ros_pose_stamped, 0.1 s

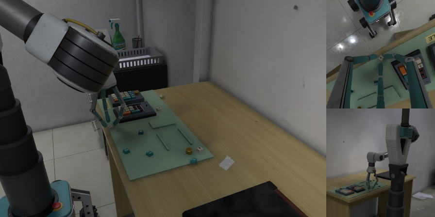R 343 -110 34, 0 0 -100, 86 51 0, 25, tips 0 -19 200, 16 9 200, -17 10 200. Base. Camera 222 -960 528, 32 82 -47, 93 -37 -2
pose: {position: {x: 0.3426, y: -0.1101, z: 0.0345}, orientation: {x: 0.497, y: 0.868, z: 0.002, w: 0.001}}
gripper: {position: 0.0254}
thumb: {thumb_x: 0.0000, thumb_y: -0.0192, thumb_z: 0.1996}
index: {index_x: 0.0161, index_y: 0.0093, index_z: 0.1998}
middle: {middle_x: -0.0169, middle_y: 0.0097, middle_z: 0.1998}
base: {forward: 0.0000, left: 0.0000, turn_left: 0.000}

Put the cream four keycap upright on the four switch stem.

pose: {position: {x: 0.3425, y: -0.1091, z: 0.0238}, orientation: {x: 0.538, y: 0.843, z: -0.001, w: 0.003}}
gripper: {position: 0.0259}
thumb: {thumb_x: 0.0000, thumb_y: -0.0185, thumb_z: 0.1994}
index: {index_x: 0.0162, index_y: 0.0090, index_z: 0.1993}
middle: {middle_x: -0.0170, middle_y: 0.0097, middle_z: 0.2000}
base: {forward: 0.0002, left: 0.0000, turn_left: 0.000}
